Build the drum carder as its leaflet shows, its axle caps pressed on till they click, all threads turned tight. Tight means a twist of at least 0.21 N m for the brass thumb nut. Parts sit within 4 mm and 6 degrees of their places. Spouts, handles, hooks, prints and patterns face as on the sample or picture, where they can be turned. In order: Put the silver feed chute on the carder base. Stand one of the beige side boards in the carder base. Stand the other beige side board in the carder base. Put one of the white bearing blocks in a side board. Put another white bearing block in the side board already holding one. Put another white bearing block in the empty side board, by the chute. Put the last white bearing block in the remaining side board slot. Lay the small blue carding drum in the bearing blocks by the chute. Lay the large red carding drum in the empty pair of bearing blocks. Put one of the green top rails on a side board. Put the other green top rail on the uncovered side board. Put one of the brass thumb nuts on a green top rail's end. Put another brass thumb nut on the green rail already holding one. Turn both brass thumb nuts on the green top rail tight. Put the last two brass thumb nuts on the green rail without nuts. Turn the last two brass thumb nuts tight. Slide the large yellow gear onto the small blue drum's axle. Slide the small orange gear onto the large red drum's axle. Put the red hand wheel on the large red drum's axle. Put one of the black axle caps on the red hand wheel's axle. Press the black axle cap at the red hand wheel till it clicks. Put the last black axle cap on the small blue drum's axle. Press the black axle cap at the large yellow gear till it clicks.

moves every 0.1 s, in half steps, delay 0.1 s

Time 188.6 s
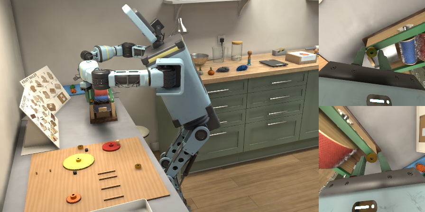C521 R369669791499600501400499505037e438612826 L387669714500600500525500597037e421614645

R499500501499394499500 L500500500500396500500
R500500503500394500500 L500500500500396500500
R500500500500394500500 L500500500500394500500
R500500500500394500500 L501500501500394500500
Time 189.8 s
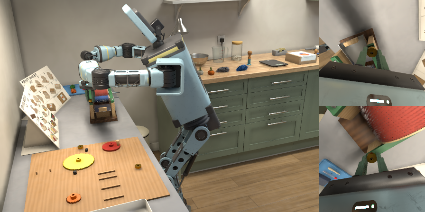C521 R368669791499600500470500405027e438613826 L387669714500600501413500550027e421613645

R501502501500608500500 L500500500499606499500
R501502501500608500500 L500500500500606500500
R501502501500606500500 L500500500500606500500
R501502501500606500500e500494500 L500500500500606500500
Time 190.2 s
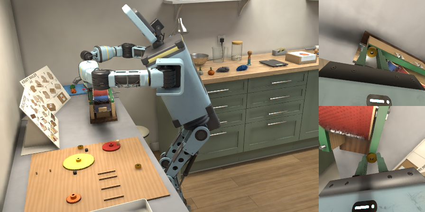C521 R368669791500600500411500454027e438613826 L387669714500600501474500597027e421614645

R501502501500606500500 L500500500500606500500
R501502501500606500500 L500500500497606500500
R501502501500608500500 L500500500497606500500
R501502501501608501500 L500500500500606500500
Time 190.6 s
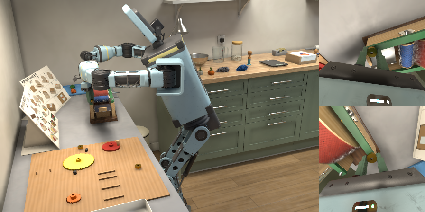C521 R368669791500600500408500539027e438612826 L387670714500600500558500582027e421614645

R500502500501606501500 L500500500500606500500
R500502500500606500500 L500500500500606500500
R500502500500606500500e504492501 L500500500500604500500
R500502500501606501500 L500500500499604499500
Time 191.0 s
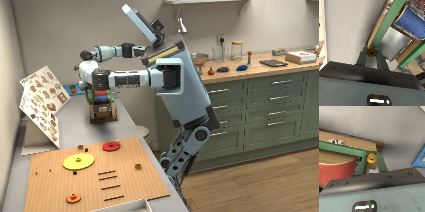C521 R368669791500600500454500589027e438612826 L387670714500600500596500527027e421615645

R500502500501606501500 L500500500499606499500
R500502500501606501500 L500500500500606500500
R500502500501606501500 L500500500500606500500
R500502500500606500500 L500500500500606500500
